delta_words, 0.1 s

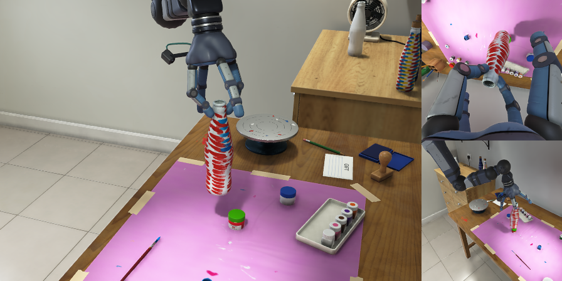R 16 380 883, 14 94 -30, 91 0 42, 21, tips 0 -17 146, 90 0 145, 0 19 146, -90 0 145. Base. Camera 663, 0 45 89, 100 0 0

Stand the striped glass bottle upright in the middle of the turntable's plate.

R right 11 up 1 away 28 ccw 3 close 15t500522487i501500499m499468480r499500499 B500500500
